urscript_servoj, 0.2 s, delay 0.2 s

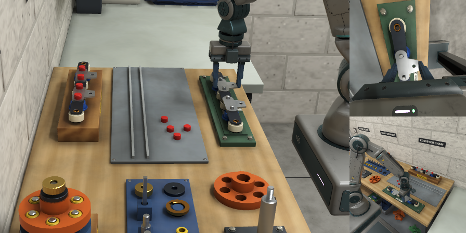R joints 22 19 -25 127 13 38 34, 337 -266 46, -1 1 -100, -100 0 1, 56. Torso joints 516. Base. Camera 643 1259 698, -9 -89 -44, -100 8 5
servoj([0.3764, 0.3281, -0.4431, 2.2094, 0.2298, 0.6554, 0.5869])
rq_move(124)
set_torso([0.516])
set_base([0.000, 0.000, 0.0000])

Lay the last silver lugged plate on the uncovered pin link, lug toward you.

servoj([0.3707, 0.3289, -0.4451, 2.2125, 0.2246, 0.6484, 0.5941])
rq_move(89)
